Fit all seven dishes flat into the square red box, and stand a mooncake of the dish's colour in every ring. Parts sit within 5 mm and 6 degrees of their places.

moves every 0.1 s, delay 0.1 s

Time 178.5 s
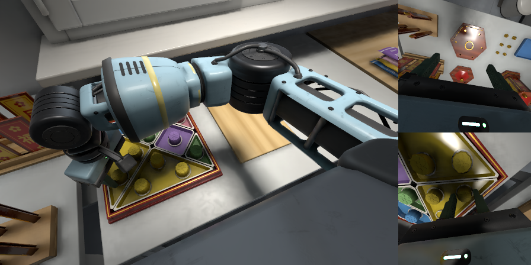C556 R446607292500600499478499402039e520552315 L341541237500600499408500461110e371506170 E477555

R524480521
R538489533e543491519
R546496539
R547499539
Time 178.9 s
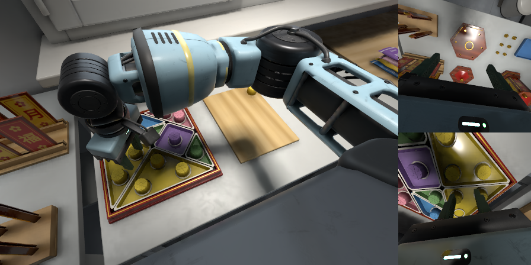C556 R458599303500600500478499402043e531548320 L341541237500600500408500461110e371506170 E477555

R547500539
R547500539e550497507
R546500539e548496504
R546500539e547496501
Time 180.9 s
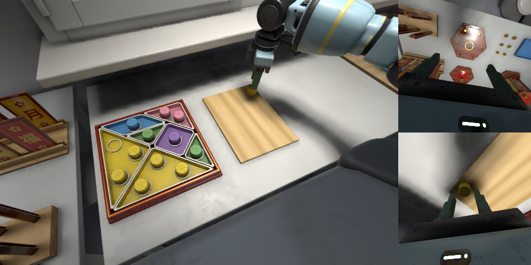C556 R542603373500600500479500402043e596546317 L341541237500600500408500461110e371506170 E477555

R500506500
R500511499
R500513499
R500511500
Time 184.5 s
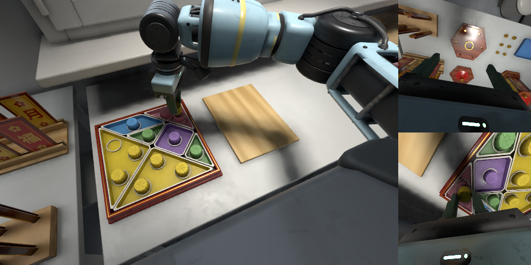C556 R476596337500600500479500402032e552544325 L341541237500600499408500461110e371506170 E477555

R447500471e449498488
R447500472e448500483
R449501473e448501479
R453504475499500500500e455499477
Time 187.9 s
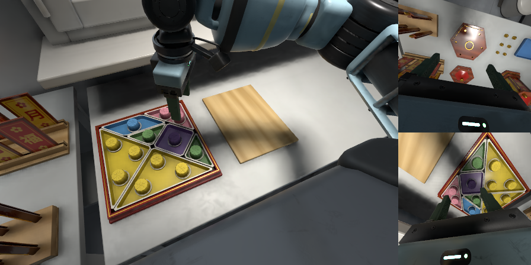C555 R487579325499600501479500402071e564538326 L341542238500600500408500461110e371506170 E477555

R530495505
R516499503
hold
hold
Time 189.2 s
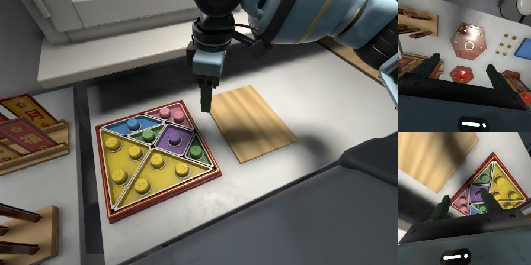C556 R501576328500600500479500402071e577538324 L341542238500600499408500461110e371506170 E477555

done
